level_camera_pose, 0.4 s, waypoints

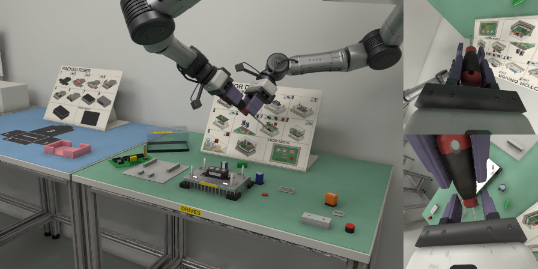R 149 267 1209, -55 73 -40, -36 22 91, 42. L 103 229 1200, 75 65 14, -37 23 90, 33. Base. Camera 1349, 0 28 96, 100 -1 0
R537567552445573460464522591042 L526557550575565514463523590033 B500500500

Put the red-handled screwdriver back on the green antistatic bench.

R537567552445573460464522591016 L526557550575565514463523590020
